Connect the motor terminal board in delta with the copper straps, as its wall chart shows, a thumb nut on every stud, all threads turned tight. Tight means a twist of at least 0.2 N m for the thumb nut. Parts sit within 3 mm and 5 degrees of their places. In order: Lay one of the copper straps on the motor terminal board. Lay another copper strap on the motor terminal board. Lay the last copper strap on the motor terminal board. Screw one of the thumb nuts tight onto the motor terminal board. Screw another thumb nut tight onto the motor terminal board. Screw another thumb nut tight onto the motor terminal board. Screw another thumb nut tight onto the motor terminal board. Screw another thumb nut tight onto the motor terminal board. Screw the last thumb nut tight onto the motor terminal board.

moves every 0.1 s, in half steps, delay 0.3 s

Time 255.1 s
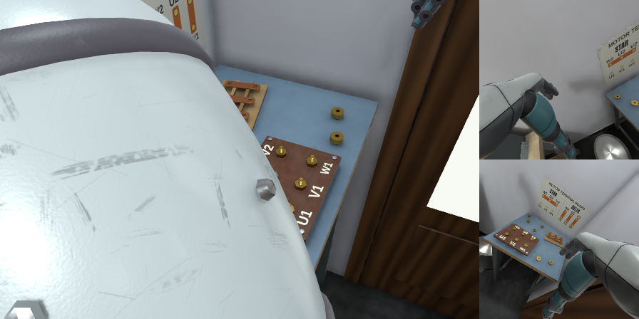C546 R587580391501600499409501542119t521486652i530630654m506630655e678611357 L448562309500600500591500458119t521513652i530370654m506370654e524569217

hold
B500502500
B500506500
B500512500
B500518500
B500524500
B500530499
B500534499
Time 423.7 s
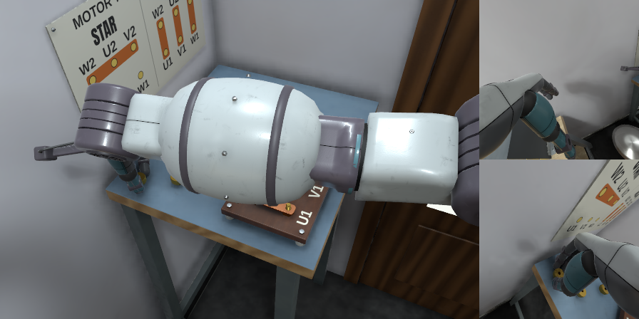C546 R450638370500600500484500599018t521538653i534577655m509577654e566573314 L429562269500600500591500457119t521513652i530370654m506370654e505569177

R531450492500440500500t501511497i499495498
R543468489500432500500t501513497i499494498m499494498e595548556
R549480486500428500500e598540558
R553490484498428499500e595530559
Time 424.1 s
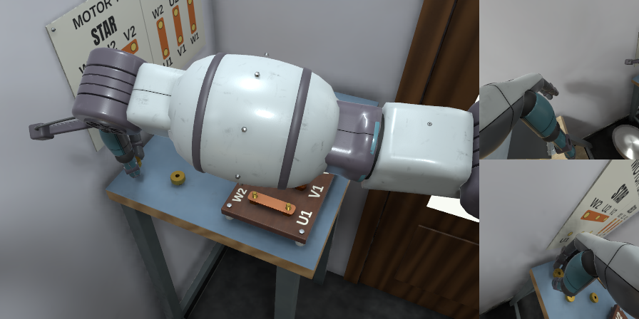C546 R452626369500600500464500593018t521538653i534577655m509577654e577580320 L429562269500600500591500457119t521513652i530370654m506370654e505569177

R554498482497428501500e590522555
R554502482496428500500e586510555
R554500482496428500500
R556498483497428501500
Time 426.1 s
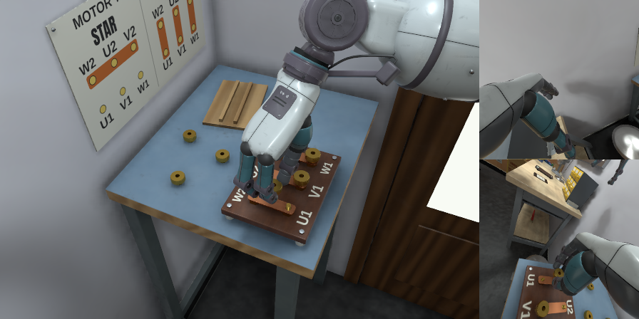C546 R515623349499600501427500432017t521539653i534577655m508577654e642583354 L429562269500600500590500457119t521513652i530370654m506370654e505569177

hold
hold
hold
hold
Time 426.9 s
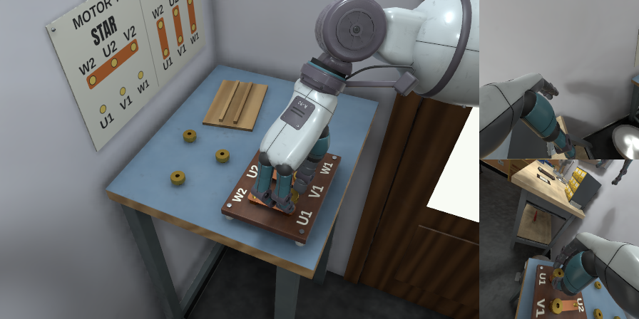C546 R518626348500600500427500432018t521538653i533577655m508577654e644583354 L429562269500600500591500457119t521513652i530370654m506370654e505569177

R499516502
R501520503
R501516503500504500500
R500510500500520500500
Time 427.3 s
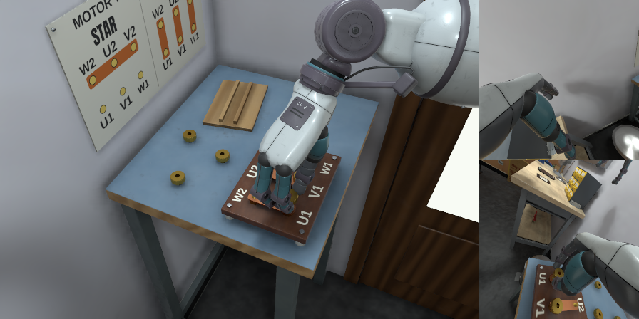C546 R517627348500600499427500432018t521538653i533577655m508577654e644583354 L429562269500600500591500457119t521513652i530370654m506370654e505569177

R499504497500534500500
R501500498500528500500
Rt500510497i500495498
Rt501511497m500494498
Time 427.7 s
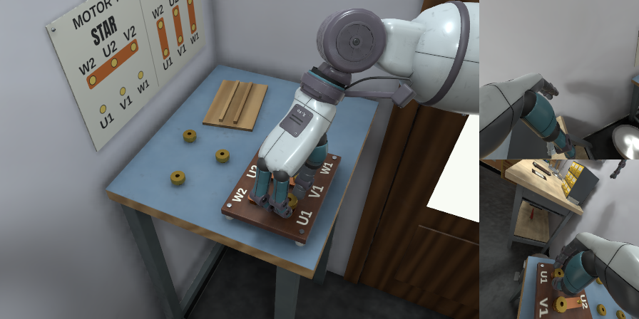C546 R517630348500600499419500442018t520538653i533577655m508577654e647585352 L429562269500600500590500457119t521513652i530370654m506370654e505569177

Rt502510497m500495498
Rt502508498i499497499
R500500500502502501500
R500500500500506500500
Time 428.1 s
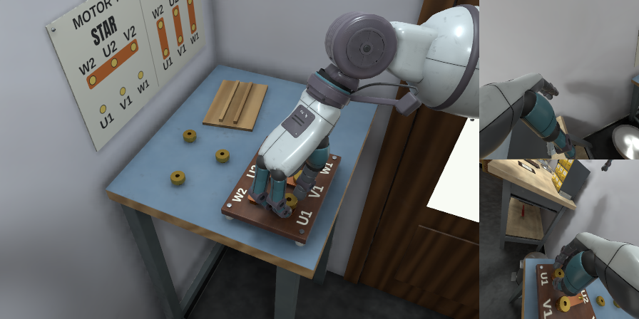C546 R517630348500600499416500446017t519538653i534576654m509577654e648585352 L429562269500600500591500457119t521513652i530370654m506370654e505569177

R500502500500506500500
hold
hold
R500502500500516500500t502509498m500496499
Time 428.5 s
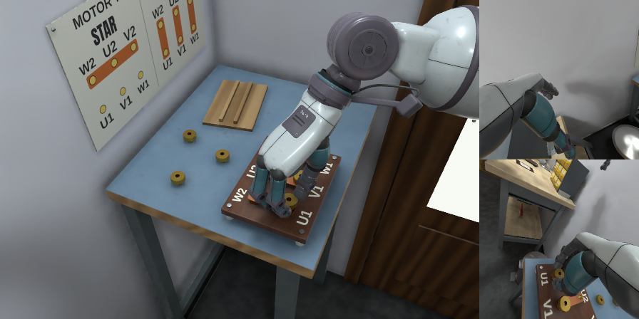C546 R517630348500600500414500448018t520538653i534576654m509577654e648586352 L429562269500600500591500457119t521513652i530370654m506370654e505569177

R500502500500532500500t501507499i499497500m500497499
R501502498500540500500t500502500i500499500m500499500
R501502498499538502500t500499500i500500499m500500499
R497500498498524511500i500501500m500500499
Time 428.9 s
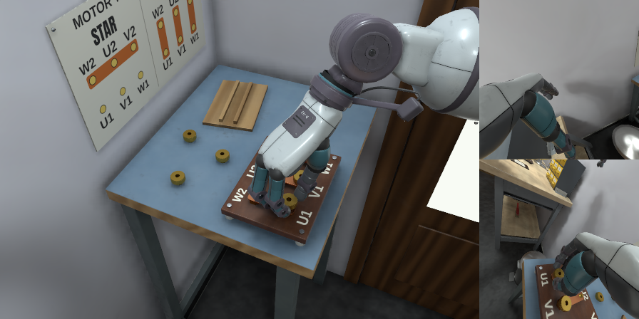C546 R517630348500600500409500458018t520538653i534576654m509577654e650587351 L429562269500600500591500457119t521513652i530370654m506370654e505569177

R494498498495510518500t501499500m500501500
R492494497493502526500i500502500
R490492496492500531500t500499499i500503499m500503500
R491496477496500521500t500500499i500504500m500504500e521524471
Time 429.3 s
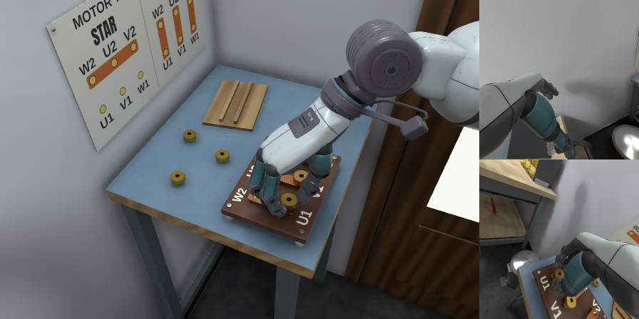C546 R517630348494600498403494475023t519535653i534578654m509578654e656590348 L429562269500600500590500457119t521513652i530370654m506370654e505569177

R487500461
R469500459t502506498
R451500476t502509498
R446500506t500510498
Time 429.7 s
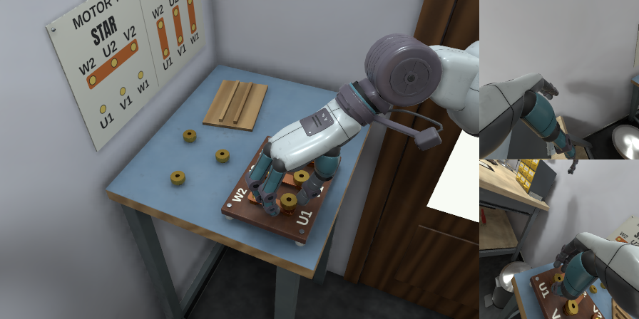C546 R515628344480598495405480475036t518525654i534581654m509582654e660594343 L429562269500600500590500457119t521513652i530370654m506370654e505569177

R457502530t498507499
R482502543t498503500
R506500542t499499501m500501500
R529498533t500497501i500501500
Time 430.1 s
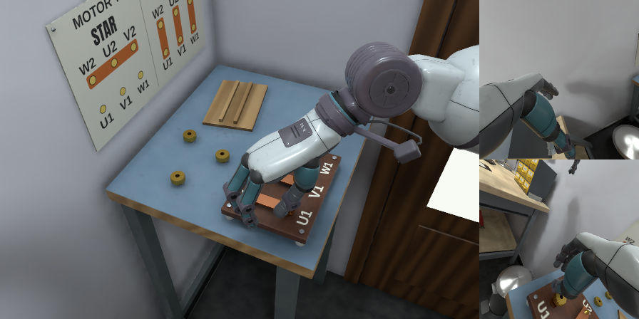C546 R506629343481598495405480475026t521536652i534582654m509582654e651595342 L429562269500600500591500458119t521513652i530370654m506370654e505569177

R544500516t501495501
R545502496t501493502
R539504475t503491502
R524504456t507490503
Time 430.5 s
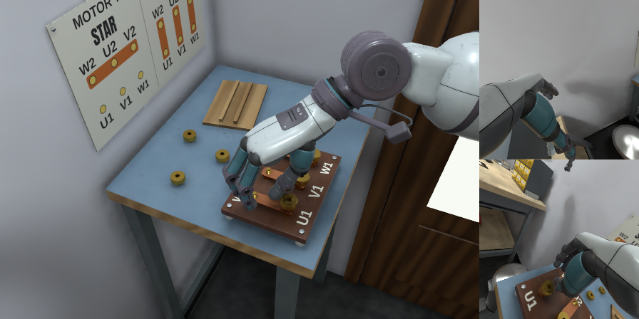C546 R509628350480598495405479475023t518539651i534582654m509583654e654592345 L429562269500600500591500457119t521513652i530370654m506370654e505569177

R504504446t511495502
R474500452t511502501
R452500472t507506499
R448502503t503506499
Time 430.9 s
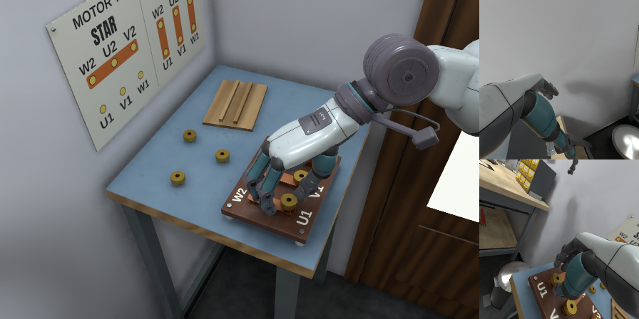C546 R515629345480598495405480475039t519524654i534582654m509583654e660593343 L429562269500600500590500457119t521513652i530370654m506370654e505569177

R459502531t498504499
R485500542499500502500t496503499i500501500
R508500543t494501500e503494507
R532502532t494498500
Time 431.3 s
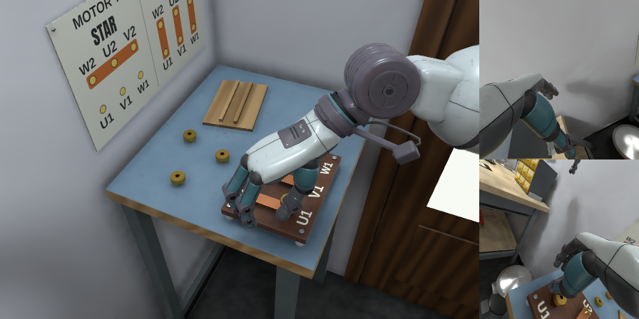C546 R505629343481598495405480475030t527532653i534582654m509583654e651594343 L429562269500600500591500458119t521513652i530370654m506370654e505569177

R545504519t495495501
R549504498t498491501
R543506478t502489502
R525504457t506488503
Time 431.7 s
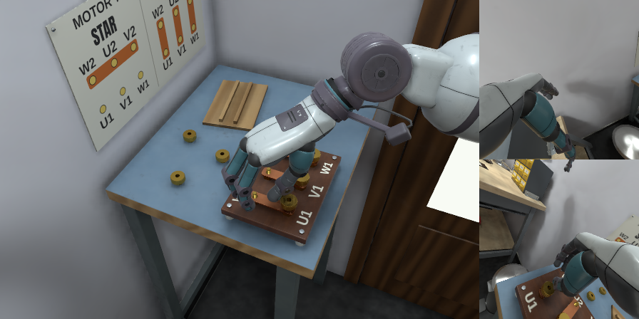C546 R509628350480598495405479475023t517540651i534583654m509583654e654593344 L429562269500600500591500457119t521513652i530370654m506370654e505569177

R504502446t510494502
R475500453t511501501
R453500473t508506500
R450502504t503507499
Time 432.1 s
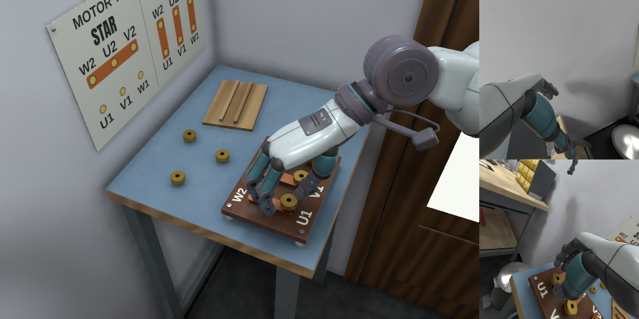C546 R515629345480598495405479475040t517523654i534583654m509583654e660594343 L429562269500600500590500457119t521513652i530370654m506370654e505569177

R460500529t501506499
R485500542t497504499
R507500545t494502500
R531502534t494499500
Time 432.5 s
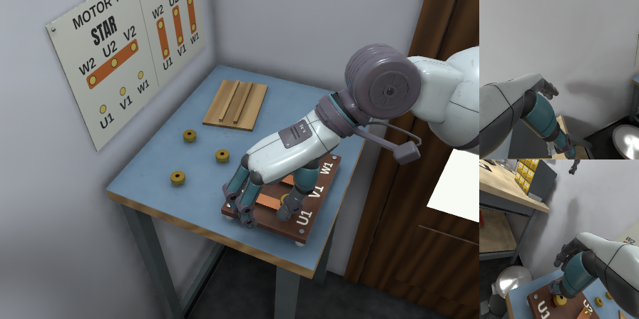C546 R506629343480598494405479475032t527531653i534583654m509583654e651595342 L429562269500600500591500458119t521513652i530370654m506370654e505569177

R546504520t495495501
R549504498t497492501
R545506479t501488503
R525506457t505487503
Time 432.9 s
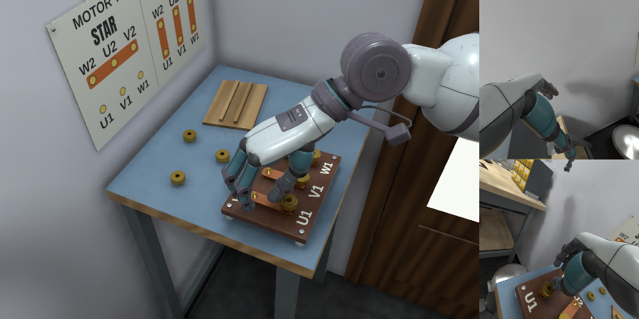C546 R509628350480598495405479476021t519542651i534583654m509583654e654592345 L429562269500600500591500457119t521513652i530370654m506370654e505569177

R507506445t511490503e507518478
R474500452t512499501
R452500472t509505500
R450502504t504507499
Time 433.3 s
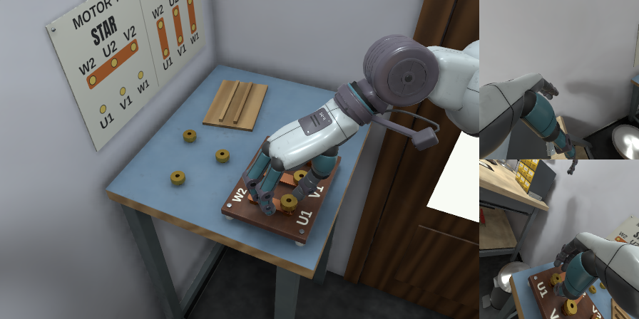C546 R515629345480598495405479475040t516523654i534583654m509583654e660593343 L430562270500600500590500457119t521513652i530370654m506370654e505569177

R462502530t501506499
R485500542t497505499
R508500543t494502500
R532502535t493499500
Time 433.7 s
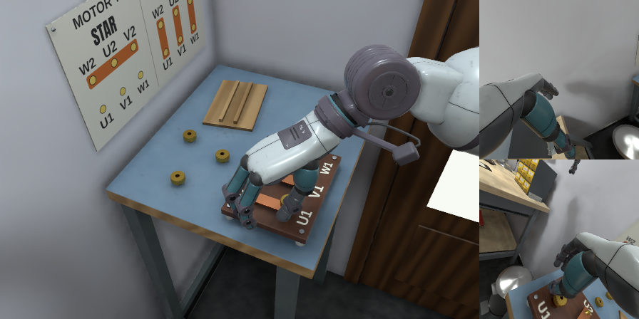C546 R505629343480598494405479475032t528531654i534583654m509583654e651595342 L429562269500600500591500458119t521513652i530370654m506370654e505569177

R545502522
R549504498t497491501
R546506477t500488502
R528504456t504487503
